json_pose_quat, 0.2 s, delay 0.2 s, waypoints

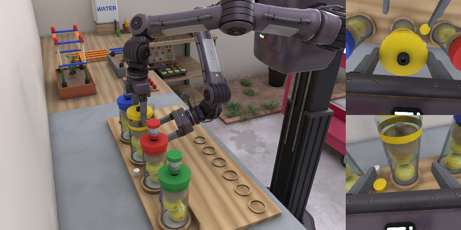R 566 45 128, 93 -7 -37, -7 -100 0, 104. L 628 41 226, 2 0 -100, -10 99 0, 86. Base. Camera 766 952 727, -24 -84 -49, -96 27 -1
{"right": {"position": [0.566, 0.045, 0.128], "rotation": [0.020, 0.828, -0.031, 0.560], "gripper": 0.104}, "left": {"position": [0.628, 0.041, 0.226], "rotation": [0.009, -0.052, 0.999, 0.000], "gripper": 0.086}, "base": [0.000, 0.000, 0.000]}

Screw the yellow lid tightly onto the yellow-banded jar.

{"right": {"position": [0.625, 0.041, 0.104], "rotation": [0.019, 0.829, -0.031, 0.559]}, "left": {"position": [0.628, 0.042, 0.214], "rotation": [0.038, -0.052, 0.998, -0.001], "gripper": 0.074}}
